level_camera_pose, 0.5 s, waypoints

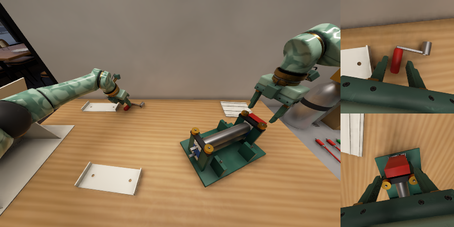R 336 275 311, 0 100 0, 40 0 -92, 74. L -260 406 534, 16 91 39, 93 -1 -36, 42. Base. Head 1 42. Camera 448, 0 67 74, 100 0 0
R584569328500600500540500408074 L435601383516591539593499464042 B500500500 E500500

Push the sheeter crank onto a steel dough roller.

R584569328499600500539500408074 L436608386516591538593499464042 B500500499
